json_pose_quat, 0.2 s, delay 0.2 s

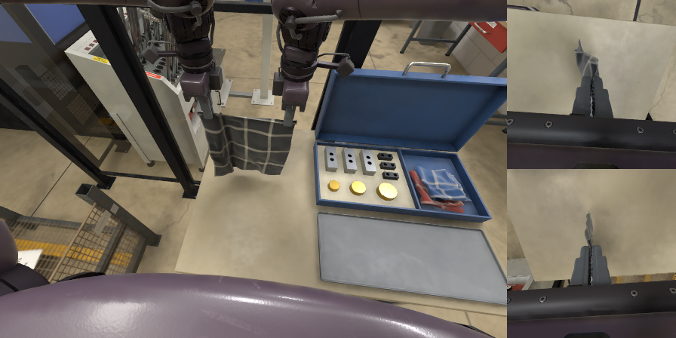R 525 -28 289, 0 0 -100, -100 -1 0, 2. L 526 172 290, 0 0 -100, 100 0 0, 3. Base. Head 7 56. Camera 128 10 648, 56 7 -83, 12 -99 0
{"right": {"position": [0.525, -0.028, 0.289], "rotation": [0.001, -0.709, 0.705, 0.000], "gripper": 0.002}, "left": {"position": [0.526, 0.172, 0.290], "rotation": [0.001, -0.706, -0.709, 0.002], "gripper": 0.003}, "base": [0.000, 0.000, 0.000], "head": [0.121, 0.969]}

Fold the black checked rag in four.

{"right": {"position": [0.506, -0.031, 0.259], "rotation": [0.013, -0.709, 0.705, -0.009], "gripper": 0.000}, "left": {"position": [0.506, 0.174, 0.260], "rotation": [-0.012, -0.709, -0.705, -0.014], "gripper": 0.000}}
